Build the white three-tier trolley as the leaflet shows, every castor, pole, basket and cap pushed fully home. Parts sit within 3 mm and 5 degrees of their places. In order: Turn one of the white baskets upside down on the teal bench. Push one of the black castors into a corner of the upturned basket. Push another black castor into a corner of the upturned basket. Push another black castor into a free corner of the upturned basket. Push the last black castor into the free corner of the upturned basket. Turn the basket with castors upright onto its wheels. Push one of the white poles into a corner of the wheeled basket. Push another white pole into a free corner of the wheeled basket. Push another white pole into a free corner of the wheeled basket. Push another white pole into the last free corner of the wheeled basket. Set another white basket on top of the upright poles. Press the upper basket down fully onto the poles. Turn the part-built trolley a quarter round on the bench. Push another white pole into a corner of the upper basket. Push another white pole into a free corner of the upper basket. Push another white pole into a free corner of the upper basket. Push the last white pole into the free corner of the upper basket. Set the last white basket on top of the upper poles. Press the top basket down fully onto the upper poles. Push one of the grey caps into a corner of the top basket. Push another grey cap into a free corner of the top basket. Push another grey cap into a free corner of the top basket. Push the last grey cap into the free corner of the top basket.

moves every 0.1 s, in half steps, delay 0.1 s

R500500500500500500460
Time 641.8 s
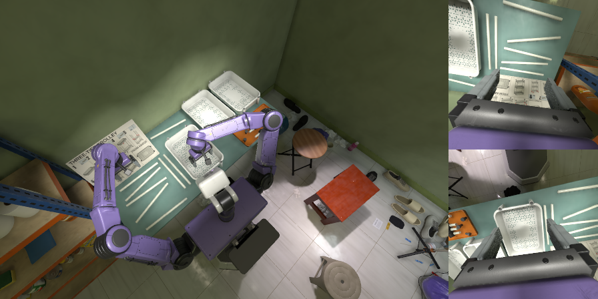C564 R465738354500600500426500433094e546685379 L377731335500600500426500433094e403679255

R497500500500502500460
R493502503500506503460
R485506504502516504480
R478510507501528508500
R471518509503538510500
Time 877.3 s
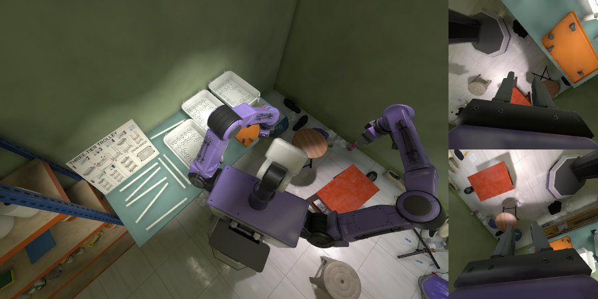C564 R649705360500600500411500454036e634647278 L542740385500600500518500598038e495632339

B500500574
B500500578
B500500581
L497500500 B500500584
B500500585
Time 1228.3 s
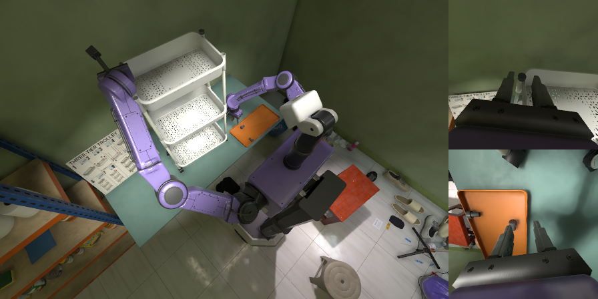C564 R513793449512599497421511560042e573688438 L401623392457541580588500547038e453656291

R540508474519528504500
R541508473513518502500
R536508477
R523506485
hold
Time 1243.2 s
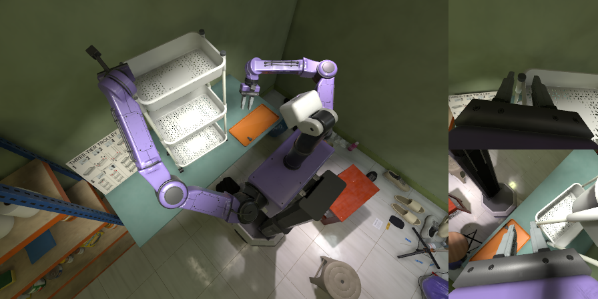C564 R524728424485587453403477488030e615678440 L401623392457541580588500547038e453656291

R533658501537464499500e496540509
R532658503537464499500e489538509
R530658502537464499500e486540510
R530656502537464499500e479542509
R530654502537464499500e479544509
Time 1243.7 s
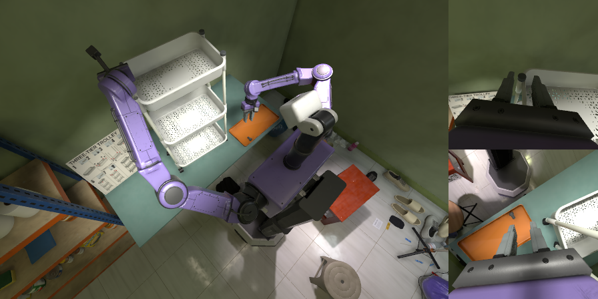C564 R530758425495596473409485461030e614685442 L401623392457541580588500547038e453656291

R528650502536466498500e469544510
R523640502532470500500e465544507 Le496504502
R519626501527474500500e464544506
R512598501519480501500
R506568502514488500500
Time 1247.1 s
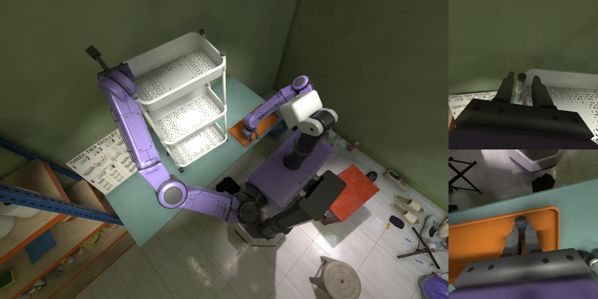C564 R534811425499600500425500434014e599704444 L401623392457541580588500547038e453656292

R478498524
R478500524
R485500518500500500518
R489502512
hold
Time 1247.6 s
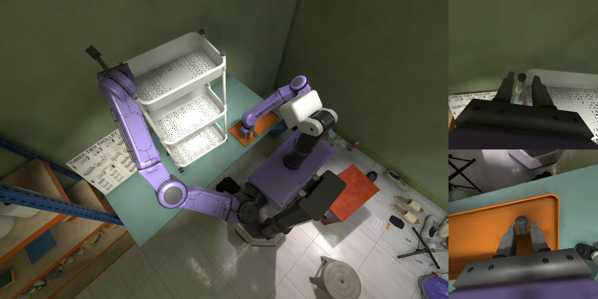C564 R531810429500600500425500434032e596704443 L401623392457541580588500547038e453656292

hold
R500500500
hold
R500498500
R500490500
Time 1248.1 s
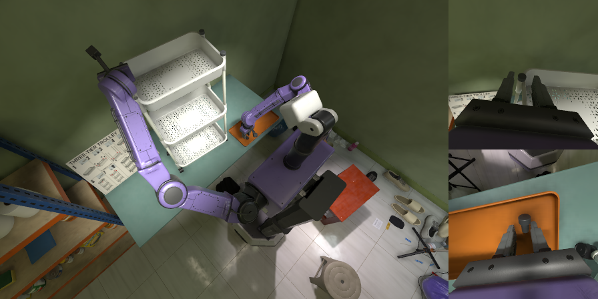C564 R530811429500600500425500434032e596704443 L401623392457541580588500547038e453656292

R500478500
R500456500e513482502
R500438500e522470503
R500434500e525470503
R502442501e523474502
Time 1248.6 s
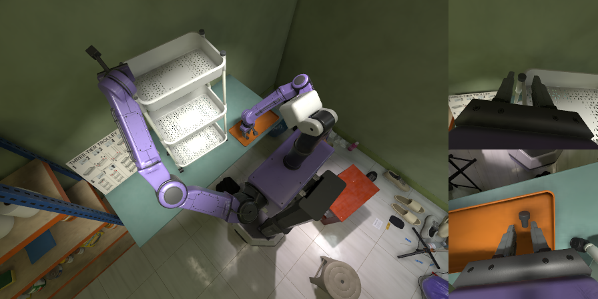C564 R530806429499600500425500434032e597702444 L401623392457541580588500547038e453657292

R500462500
R501478498
hold
hold
hold
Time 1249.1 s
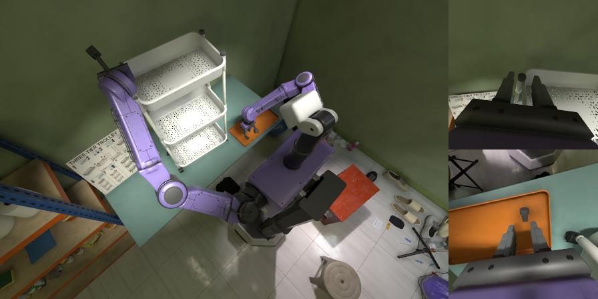C564 R530798430499600500425500434032e600698444 L401623392457541580588500547038e453657292

R500500500
R500500500500500500510
R503498495502500501500
R507494490503500502500
R517490480508500506500
R524486470513500509500
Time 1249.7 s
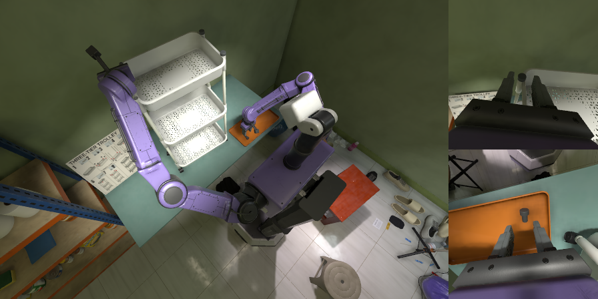C564 R531798429499600501425500434042e601698444 L401623392457541580588500547038e453657292

R530486465514500512500
R530486465514500512500
R526490474512500511500
R519496479
hold
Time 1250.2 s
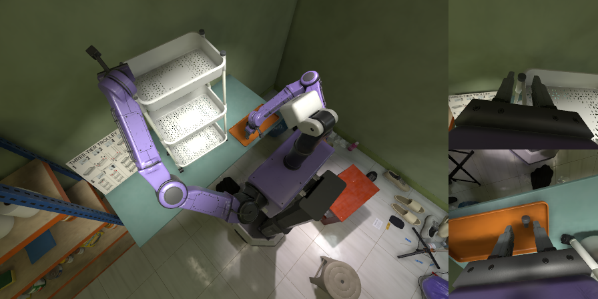C564 R536795423493599508425500434042e607697444 L401623392457541580588500547038e453657292

hold
hold
hold
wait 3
R498504496500506500500
R495510494500512500500
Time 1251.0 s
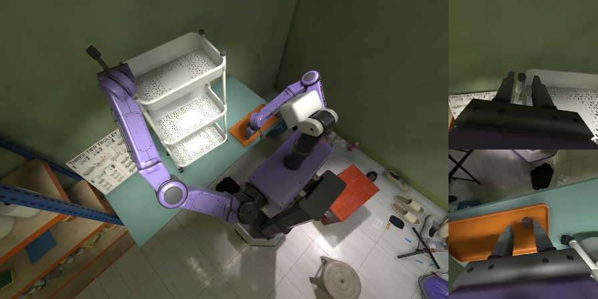C564 R537795422491599510425500434042e608697444 L401623392457541580588500547038e453657292

R491524491500518500500e482518502
R489540492500522500500
R491556496
R492564501
R494562505
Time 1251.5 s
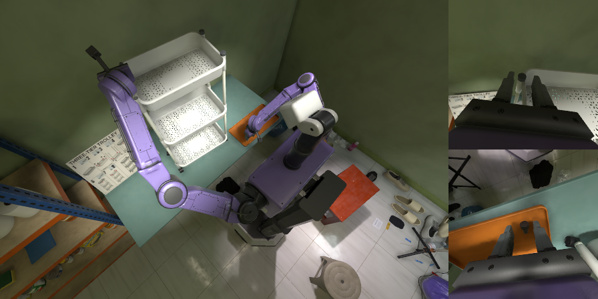C564 R535801421492599511418500443042e604700444 L401623392457541580588500547038e453656292

R497554505502502501500
R498542503
R499532502
R499520502
hold
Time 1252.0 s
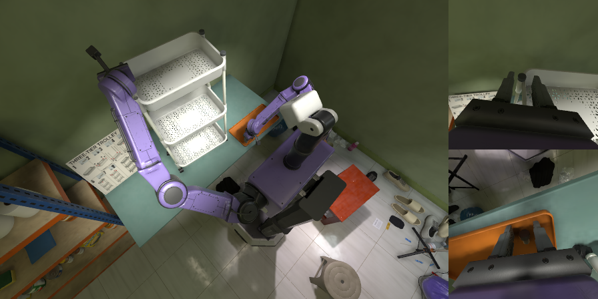C564 R535810422492599512417500444042e599705444 L401623392457541580588500547038e453656292

hold
R500504500500500500460
R500504500500500500460
R500504500500500500476
hold
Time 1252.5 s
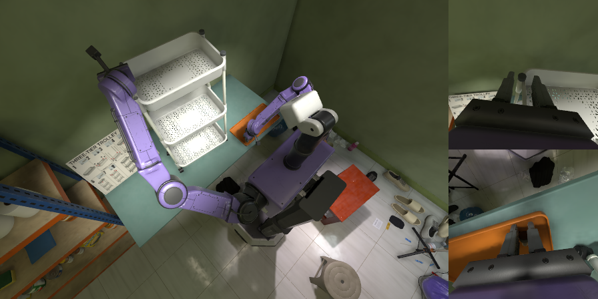C564 R534811422492599512417500444021e599705443 L401623392457541580588500547038e452656292

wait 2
R500498500
R500488500
R500466500
R502440501e525470503
R507412507e540458502
R513392516e559452500
R523380531498500499500e577446495 Le500498500
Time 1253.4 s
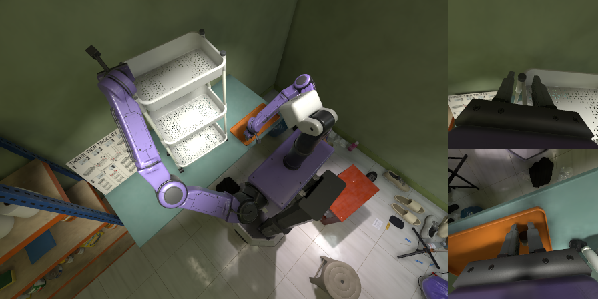C564 R535804422492599512417500444021e602702444 L401623392457541580588500547038e453656292

R532376542e590448487
R539382549e599456482
R539392549e589468477
R530414541501500498500e573482480
R521438529e552490485
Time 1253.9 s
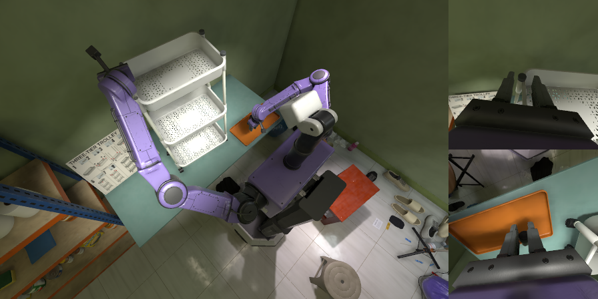C564 R540782429492599511417499444021e618693442 L401623392457541580588500547038e453656292

R512464518e526496491
Re515498496
hold
R502498501
hold
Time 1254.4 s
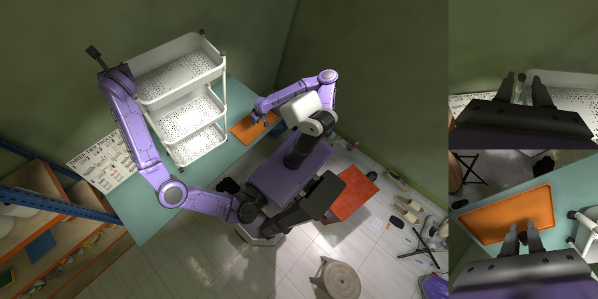C564 R542774433492599512417500444021e625691440 L401623392457541580588500547038e453656292

hold
B496500500
B483500501
B467500503
B456500505
B455500505
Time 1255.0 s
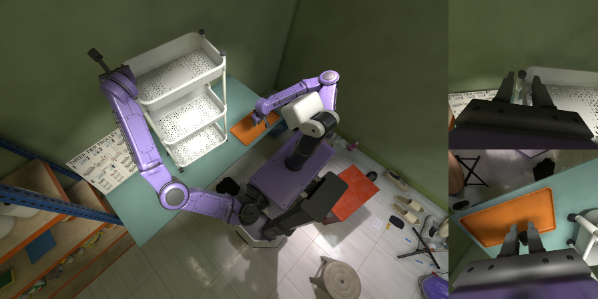C564 R545775430493599511417500444021e629691436 L403625390457542580588500548038e457656287

B463500504
B479500503
B493500506
B500500514
B501500526
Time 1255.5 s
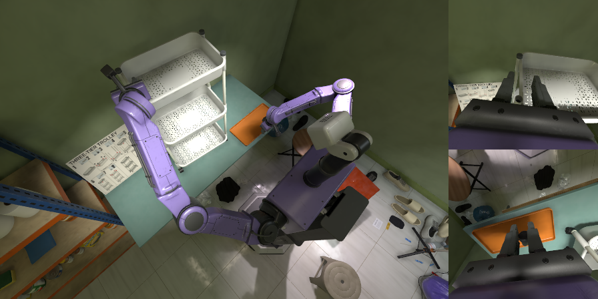C564 R556774417492599512418500442021e637692426 L416622373455540580587500549038e468656275

R500498497 L500498493 B501500540
B500500552
R500496493 L503494485 B500500562
L496500495 B500500570
R494502501500498500500 B500500577
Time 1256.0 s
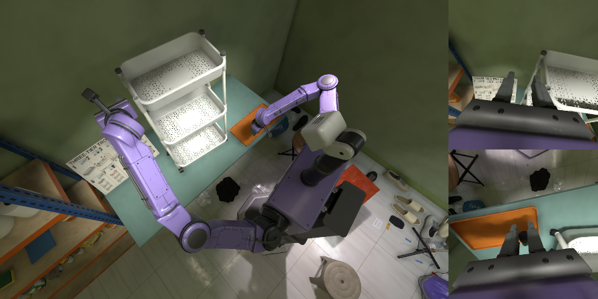C564 R542774414491599511426500433021e619691432 L407623354446541574581500559038e472656259

B500500582
B500500585
L506496492 B500500585
B500500584
B500500581
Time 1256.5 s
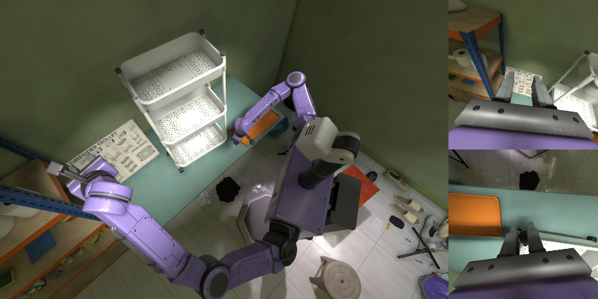C564 R509774396488599507450500414021e581691437 L399623298427541554560500580038e488656230

B500500576
B500500568
R502500501 L502500501 B500500559
L502500504 B500500548
B500500537
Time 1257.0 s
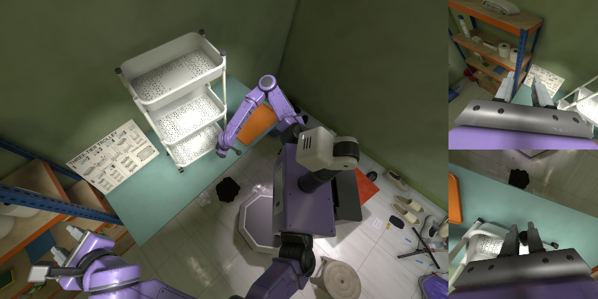C564 R489774376487599504471500404021e547691432 L404623256416541536540500592038e509657208

B500500524
L498500506 B500500512
R502500504500502500500 L497500508
R502500504
hold
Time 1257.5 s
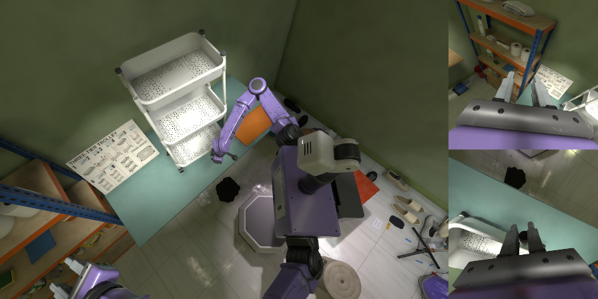C564 R483774367486599503480500402021e537691429 L409623239413541528531500595038e516657203

hold
hold
R498486499502496501500
R494470498504488501500
R488446496509478501500
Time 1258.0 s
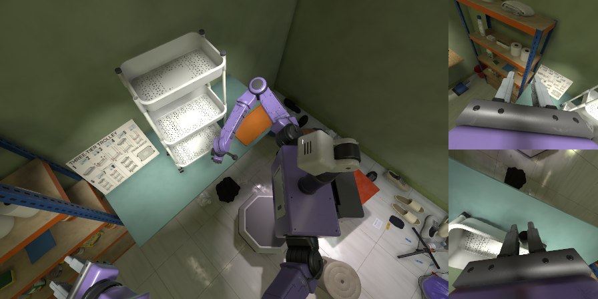C564 R483774367486599503480501402021e537691429 L409623240413541528531500595038e516656203

R483428493513466502500
R475414490518458503500
R472410488520454502500
R468408487523452502500e472460478
R465408487526452501500e468458473
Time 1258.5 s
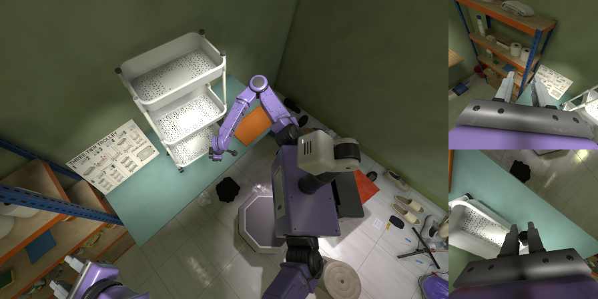C564 R480762366483598508500508400021e536686428 L409623240413541528531500595038e516656203

R465408487529452501500e466454469
R462408488530454499500e464450465
R462406488531454497500e464448460
R460406487533456499500e466446459
R460406487536456498500e468446455
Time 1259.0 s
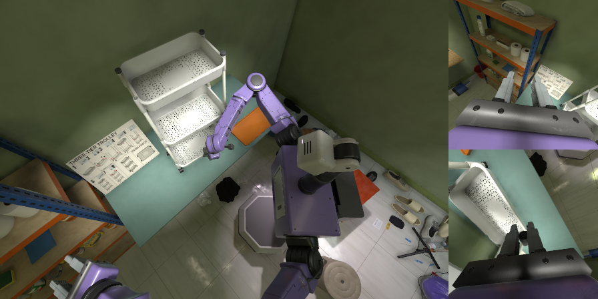C564 R474746364479596518527524407021e530678422 L409623240413541528531500595038e516656203

R460406487536458498500e470444452
R460406487537458499500e471448450
R460406487537460499500e474450450
R459404486537462499500e477452449
R458404487540462499500
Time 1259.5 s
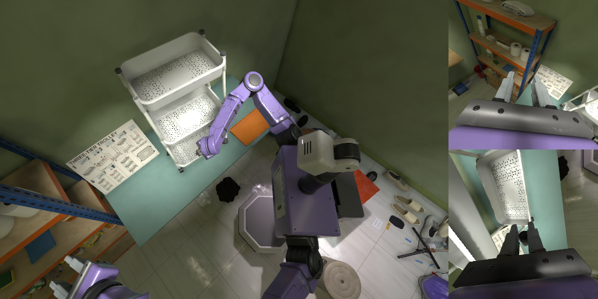C564 R465727362472590534553544428021e524668414 L409623240413541528531500595038e516656203

R458402487540462499500
R458404487542462500500
R458402487542464500500e487462452
R458402487542464500500e488468455
R456398486543464498500e488474458
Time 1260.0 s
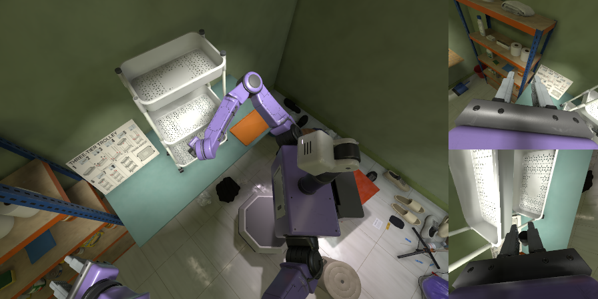C564 R457709359463579548568558456021e521659404 L409623240413541528531500595038e516656203

R456398486543464498500e489478460
R456398486544464500500
R456396486543464501500
R455396488543464498500
R454394485543466498500e485496472
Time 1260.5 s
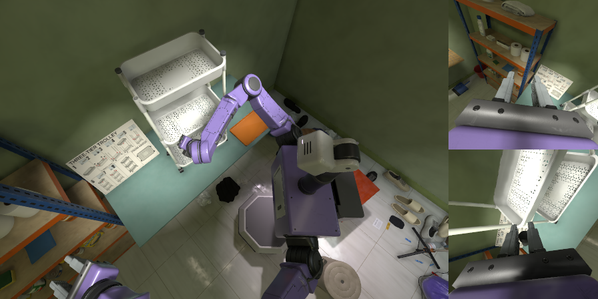C564 R450692357453567557575565487021e519655397 L409623240413541528531500595038e516657204

R454394485542466496500
R454394485542466496500
R454394485542464496500
R453394487542464496500e477516481
R453392487542464493500e474520482
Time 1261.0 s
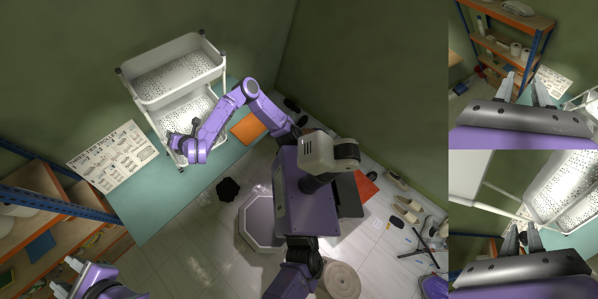C564 R440670354439550561576560525021e516654391 L409623240413541528531500595038e516656203

R453390487543464491500e473520476
R453390487542466488500e475516473
R453390487542466488500e479510468
R452390488542466486500e483502461
R452390488542468486500e488494458
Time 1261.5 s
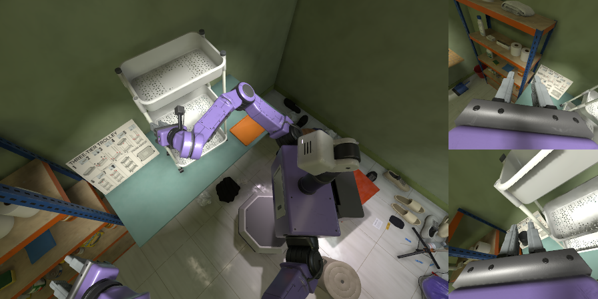C564 R432650351429539558570544556021e512657386 L409623240413541528531500595038e516656203

R453390491542468483500e494486449
R451392493540470482500e499480443
R452402498538472480500e503478441
R456414500534476483500
R460432508529480486500
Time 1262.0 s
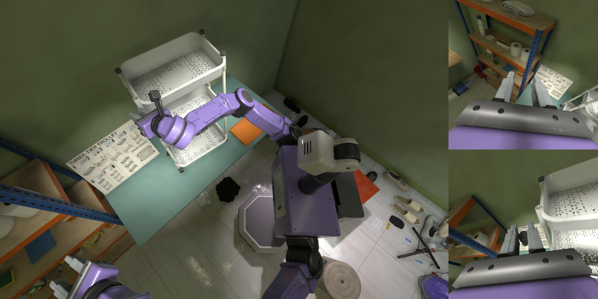C564 R423630349422534553561519577021e510654376 L409623240413541528531500595038e516656203

R465450515522484489500
R471470516516488492500
R478484517512492494500
hold
R493496507
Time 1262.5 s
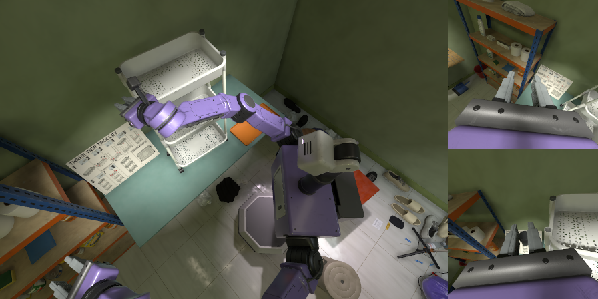C564 R416620351420533550553502585021e512651369 L409623240413541528531500595038e516656203

hold
hold
R500500500
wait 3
R501502513501500498500
R502504528502500497500
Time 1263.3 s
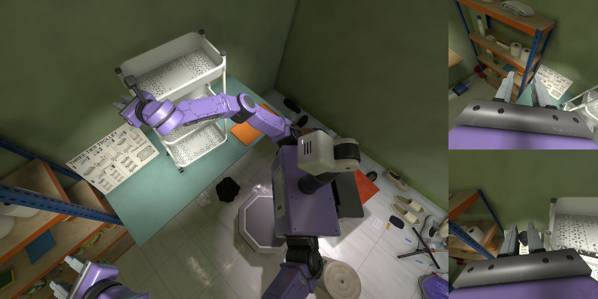C564 R415620352420532550553500585021e512651368 L409623240413541528531500595038e516656203

R504508549506500495500
R504510567509500491500e500510552
R503512576510500490500e500514556
R503512573509500491500e500514552
R501512557
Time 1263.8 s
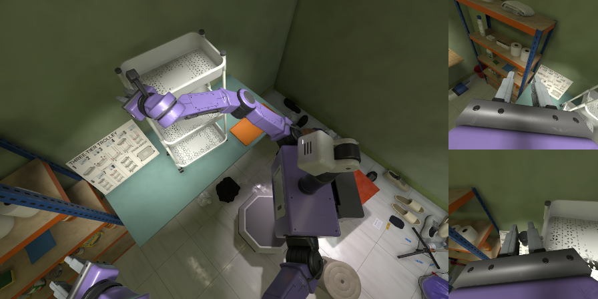C564 R416621359420533551553496585021e512652375 L409623240413541528531500595038e516656203

R504510540
R503508524
R502506514501500498500
R503510507
R500514503
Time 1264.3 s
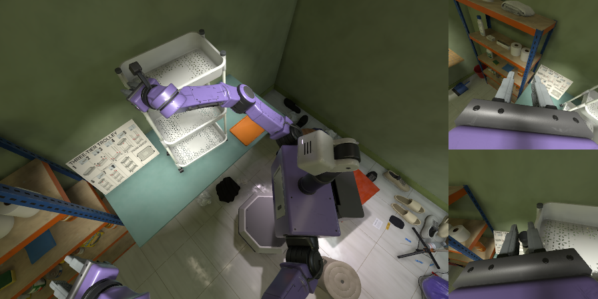C564 R416623368421534552552492585021e512654382 L409623240413541528531500595038e516656203

R500516500
R500514500
R500510500
hold
hold
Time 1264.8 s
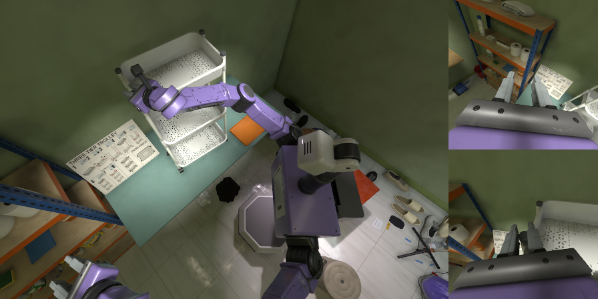C564 R416625369422534552552491585021e512655384 L409623240413541528531500595038e516656203

hold
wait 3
R500504500
R500508500
R500516500
R500524500
